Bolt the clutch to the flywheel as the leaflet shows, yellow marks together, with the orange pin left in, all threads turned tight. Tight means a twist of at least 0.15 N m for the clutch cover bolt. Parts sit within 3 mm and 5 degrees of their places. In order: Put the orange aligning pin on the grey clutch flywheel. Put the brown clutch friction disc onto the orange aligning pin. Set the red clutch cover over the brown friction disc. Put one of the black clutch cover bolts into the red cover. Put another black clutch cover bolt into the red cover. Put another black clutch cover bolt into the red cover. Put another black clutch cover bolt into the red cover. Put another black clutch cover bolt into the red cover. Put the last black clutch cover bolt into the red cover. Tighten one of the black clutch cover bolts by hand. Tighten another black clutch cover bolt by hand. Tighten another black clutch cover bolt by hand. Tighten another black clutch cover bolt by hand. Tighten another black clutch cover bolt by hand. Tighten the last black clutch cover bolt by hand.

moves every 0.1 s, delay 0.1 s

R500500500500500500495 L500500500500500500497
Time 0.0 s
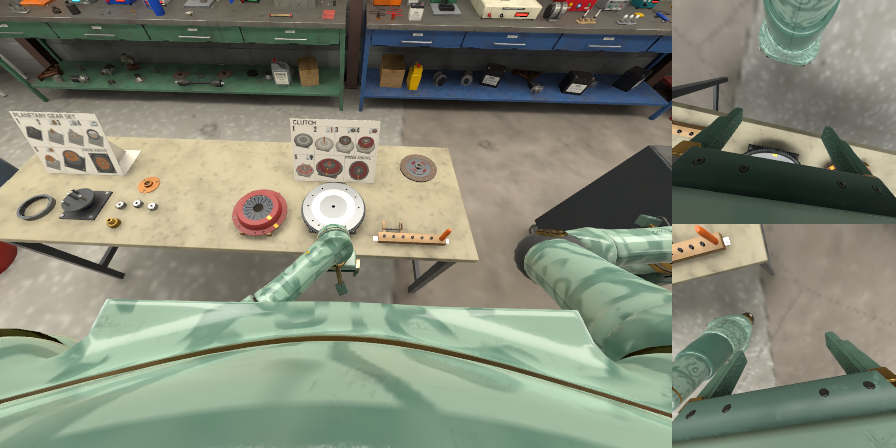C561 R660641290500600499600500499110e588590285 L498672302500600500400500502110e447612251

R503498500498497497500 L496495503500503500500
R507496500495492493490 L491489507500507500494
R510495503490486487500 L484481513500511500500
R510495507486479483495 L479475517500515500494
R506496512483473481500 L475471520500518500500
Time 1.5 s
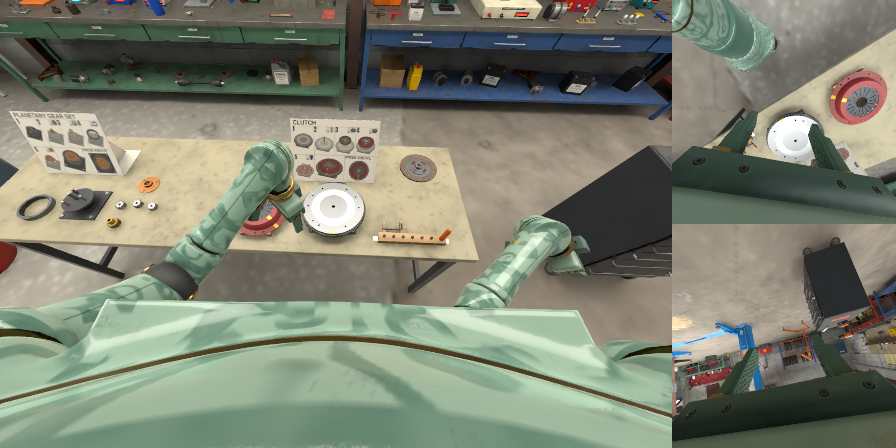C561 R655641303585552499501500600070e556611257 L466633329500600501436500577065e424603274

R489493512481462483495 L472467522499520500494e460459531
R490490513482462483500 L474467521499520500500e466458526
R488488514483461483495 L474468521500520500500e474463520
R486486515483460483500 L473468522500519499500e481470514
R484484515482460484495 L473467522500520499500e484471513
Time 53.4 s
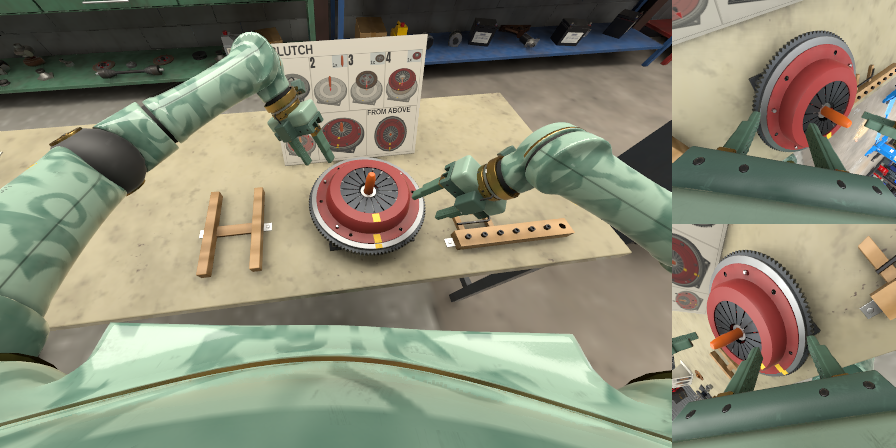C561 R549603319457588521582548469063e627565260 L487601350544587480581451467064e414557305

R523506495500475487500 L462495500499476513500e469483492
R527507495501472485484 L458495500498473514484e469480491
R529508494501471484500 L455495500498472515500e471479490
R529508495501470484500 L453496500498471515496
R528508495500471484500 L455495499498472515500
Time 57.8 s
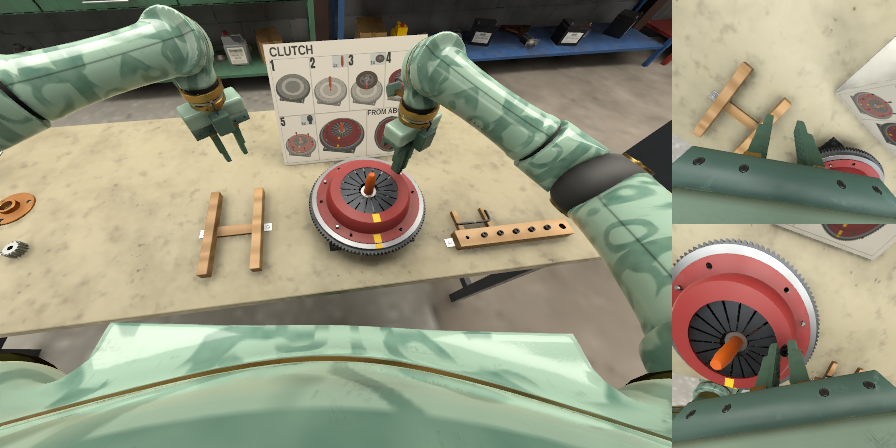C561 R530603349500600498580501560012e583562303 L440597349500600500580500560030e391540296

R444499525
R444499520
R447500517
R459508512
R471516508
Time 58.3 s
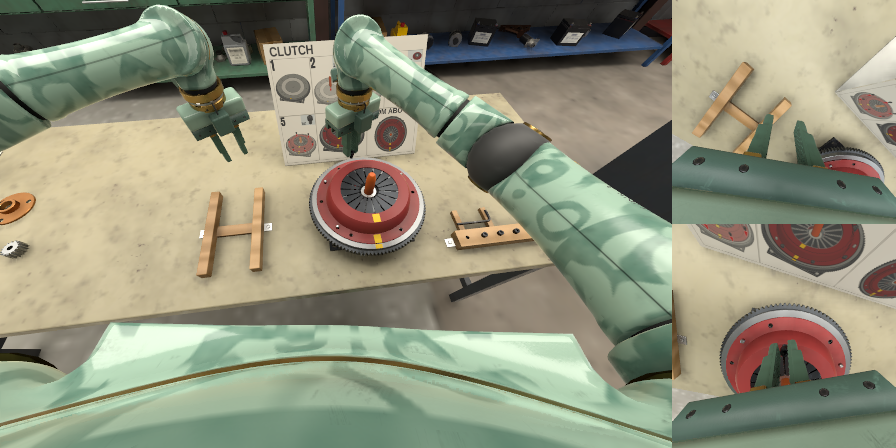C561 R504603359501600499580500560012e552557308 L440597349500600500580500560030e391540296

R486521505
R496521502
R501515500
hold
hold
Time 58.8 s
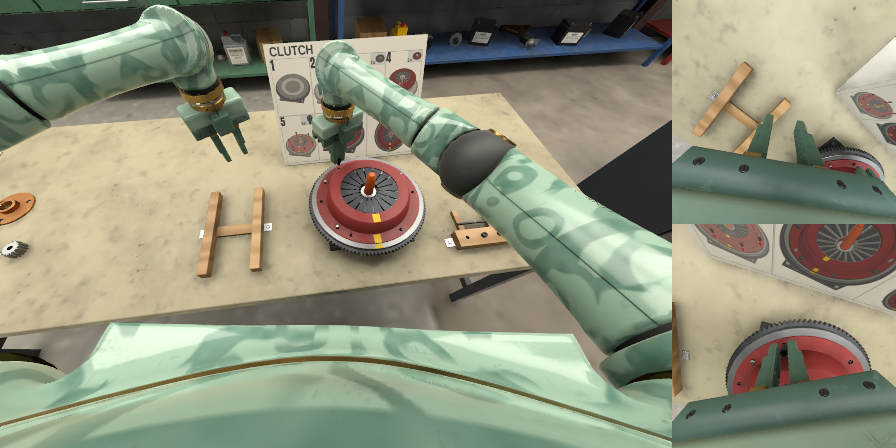C561 R500611361500600500580500560012e547559306 L440597349500600500580500560030e391540296

R500500499
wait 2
R500501499
R501503498
R501504497
R501504496
R501505497
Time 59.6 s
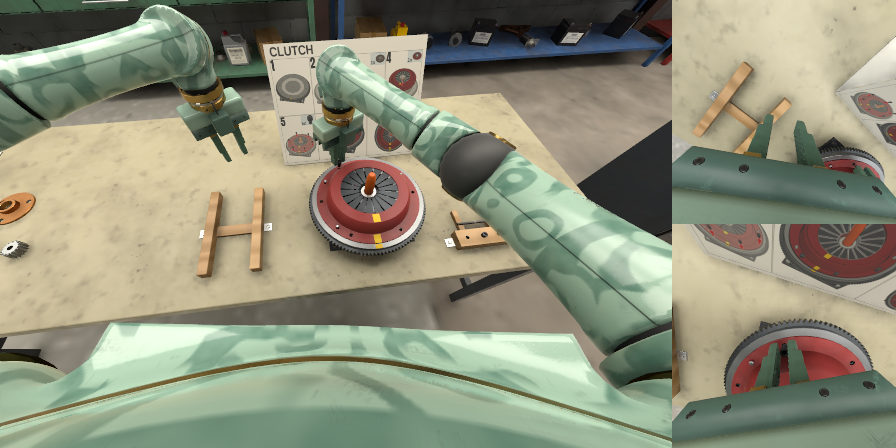C561 R500612360500600500580500560012e548560306 L440597349500600500580500560030e391540296

R501505498
R500504499
R500504500
R500505500
R500505499
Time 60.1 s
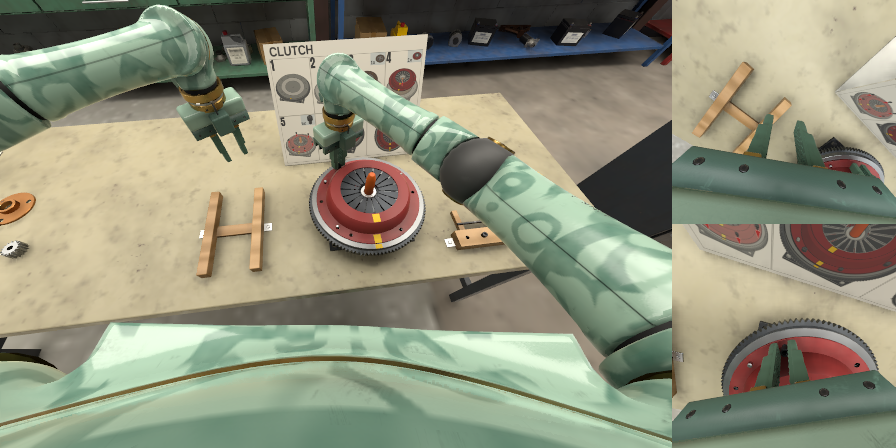C561 R500615359500600500580500560012e548561306 L440597349500600500580500560030e391540296

R500499499
hold
hold
hold
hold
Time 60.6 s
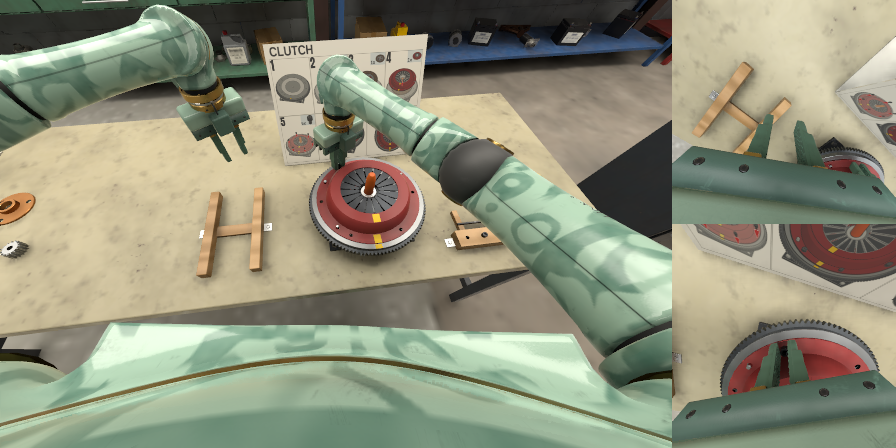C561 R500616359500600500580500560012e548562305 L440597349500600500580500560030e391540296

hold
R500499499500500500510
R500499499500500500509
hold
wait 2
R500490499
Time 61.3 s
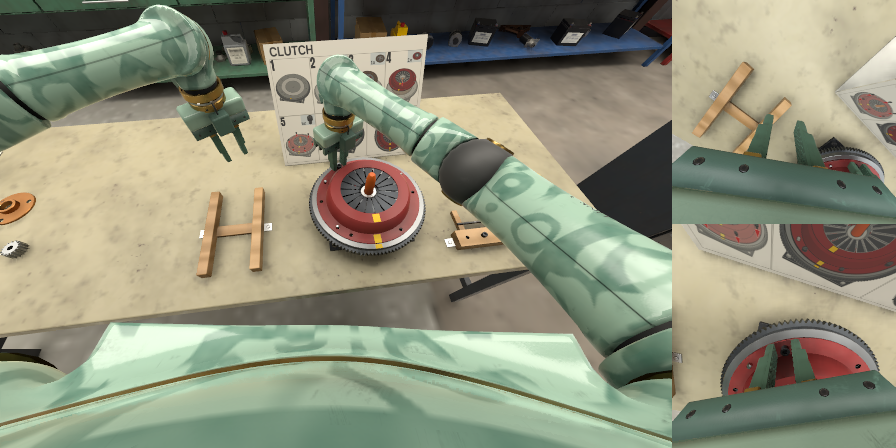C561 R500616359500600500580500560021e548562305 L440597349500600500580500560030e391540296

R501478499500500500503
R510474497500497500500
R522479494500494500505
R537489489500489500500
R550496486500485500500
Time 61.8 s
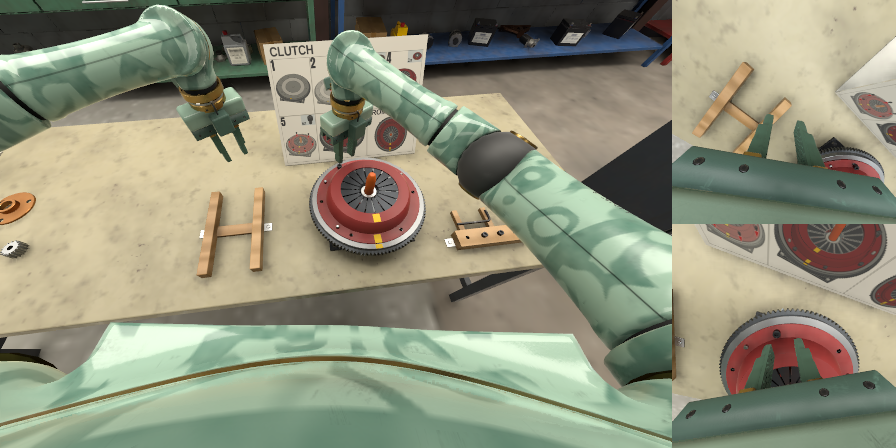C561 R508606357500600501574500567029e559561307 L440597349500600500580500560030e391540296

R557500482499483500500
R558502478499483500500
R557502474499482499500
R556502470499482499500
R554502467499482499500e552507471
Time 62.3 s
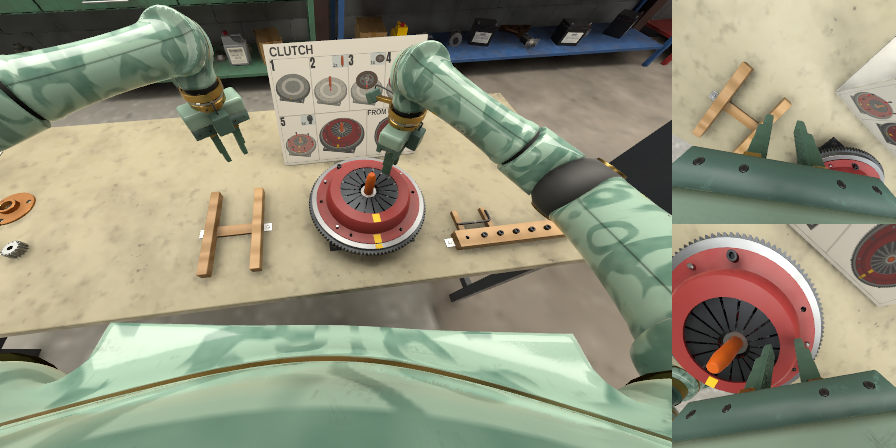C561 R538606346500600501550499586029e590566298 L440597349500600500580500560030e391540296

R552502465499482500500e549507467
R551502464499482500500e547504463
R552502464499482499500e545501460
R552503464498482499500e542499456
R552505464498482499500e539498452
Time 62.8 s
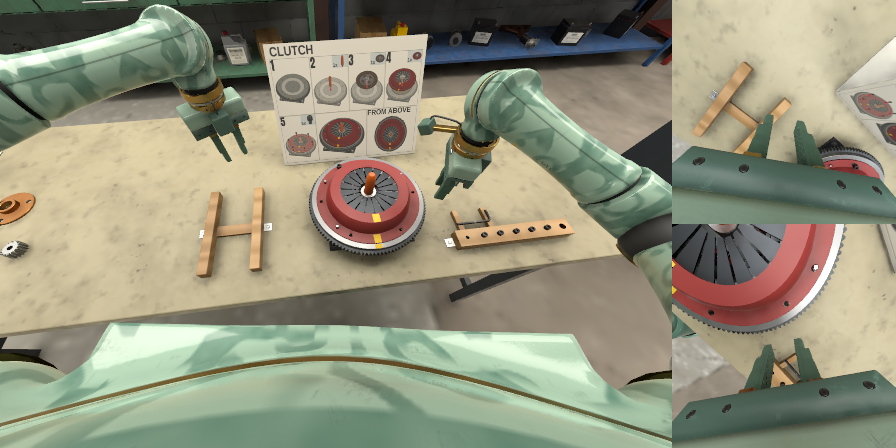C561 R562606330500600502523499597029e610568283 L440597349500600500580500560030e391539296

R551511467499482500500
R549519470499482500500
R544524475499484500500
R535525481500486499500
R521523488500492499500
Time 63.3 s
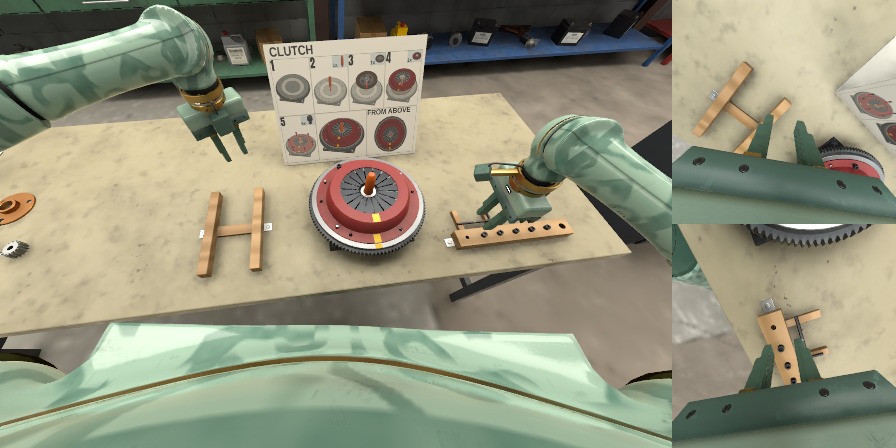C561 R586615315499600500493500600029e627567258 L440597349500600500580500560030e391540296

R509522494
R502514499
R500506500
hold
hold
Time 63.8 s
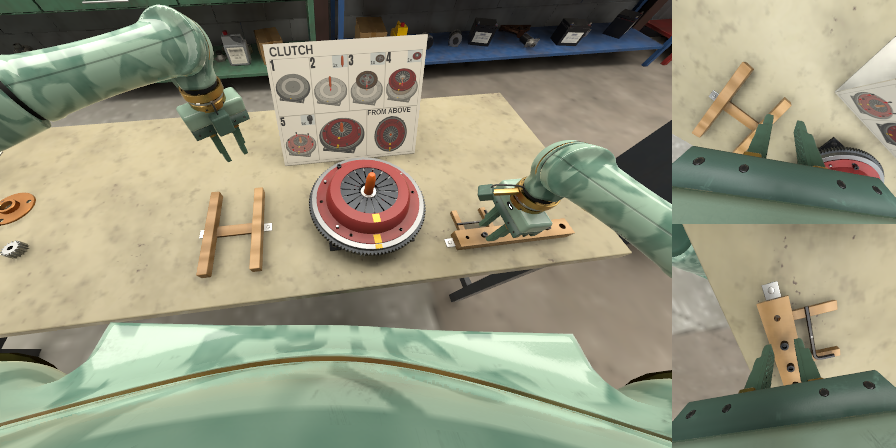C561 R590622313500600500488500599029e628568252 L440597349500600500580500560030e391540296

hold
R500504499500499500500
R500509499
R500511500
R500509500500500500471
R500505499
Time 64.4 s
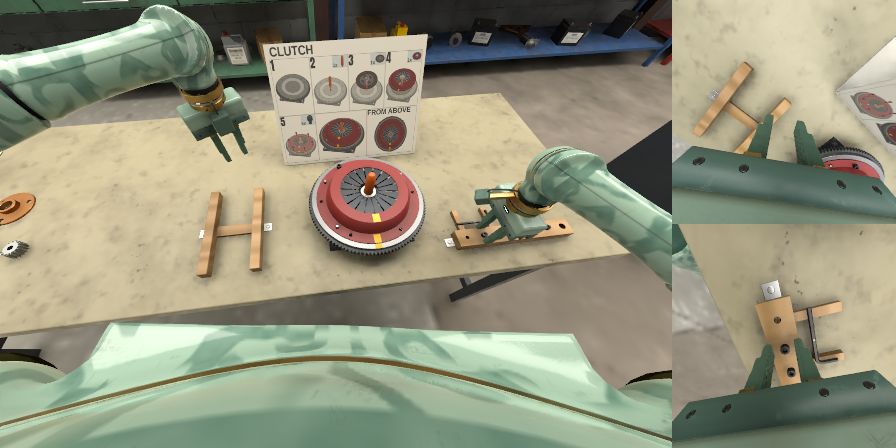C561 R590626313500600500487500599012e627570251 L440597349500600500580500560030e391540296

R500502499
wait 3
R500500500
R500490499e501498500
R498479500
R492471501
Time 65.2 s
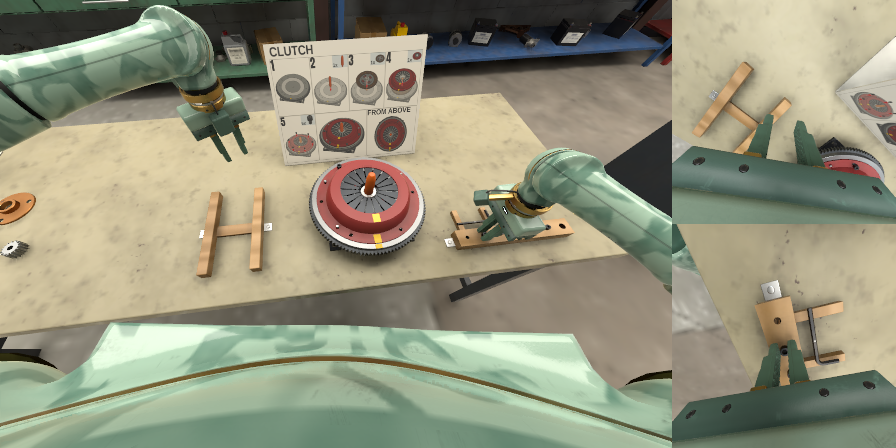C561 R590625313500600500487500599012e627570251 L440597349500600500580500560030e391540296

R484469502
R472468504
R461468506
R451472505
R444478503
